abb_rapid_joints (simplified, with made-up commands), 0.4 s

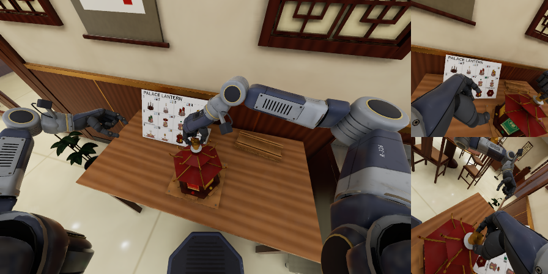R joints 26 91 -87 92 107 -59 -28, 435 41 317, 1 0 -100, 0 100 0, 14, tips 11 27 125, 19 67 125, 6 45 69, -10 41 62, -22 40 56. L joints 79 64 -67 77 114 -77 -1, 489 334 332, -11 -78 -61, -99 14 0, 33, tips 15 -14 124, 15 -80 125, 6 -43 74, -10 -40 66, -21 -39 59. Torso joints 643. Base. Camera 111 2 739, 64 0 -77, 1 -100 0
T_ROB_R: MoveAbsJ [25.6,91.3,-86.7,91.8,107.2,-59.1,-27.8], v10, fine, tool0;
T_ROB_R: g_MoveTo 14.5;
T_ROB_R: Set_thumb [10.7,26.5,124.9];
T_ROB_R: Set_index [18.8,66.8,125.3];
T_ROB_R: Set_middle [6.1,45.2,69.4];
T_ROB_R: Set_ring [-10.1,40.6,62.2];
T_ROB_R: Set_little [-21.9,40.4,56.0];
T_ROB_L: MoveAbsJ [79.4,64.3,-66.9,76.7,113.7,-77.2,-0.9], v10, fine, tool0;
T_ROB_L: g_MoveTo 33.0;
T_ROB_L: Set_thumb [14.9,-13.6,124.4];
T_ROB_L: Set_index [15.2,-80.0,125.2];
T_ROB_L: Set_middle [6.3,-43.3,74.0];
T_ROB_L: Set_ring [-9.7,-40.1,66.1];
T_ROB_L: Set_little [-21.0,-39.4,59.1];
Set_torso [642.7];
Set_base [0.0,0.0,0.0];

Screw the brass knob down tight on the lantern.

T_ROB_R: MoveAbsJ [25.6,91.4,-86.7,91.9,107.2,-59.1,-27.6], v10, fine, tool0;
T_ROB_R: g_MoveTo 21.3;
T_ROB_R: Set_thumb [14.3,21.7,124.0];
T_ROB_R: Set_index [14.4,72.8,124.3];
T_ROB_R: Set_middle [6.1,45.2,69.5];
T_ROB_R: Set_ring [-10.2,40.6,62.4];
T_ROB_R: Set_little [-21.2,40.5,55.1];
T_ROB_L: g_MoveTo 33.3;
T_ROB_L: Set_thumb [14.7,-13.7,124.4];
T_ROB_L: Set_index [15.2,-79.4,125.2];
T_ROB_L: Set_middle [6.3,-43.7,73.3];
T_ROB_L: Set_little [-20.8,-39.5,59.3];
Set_base [-0.1,0.0,0.0];
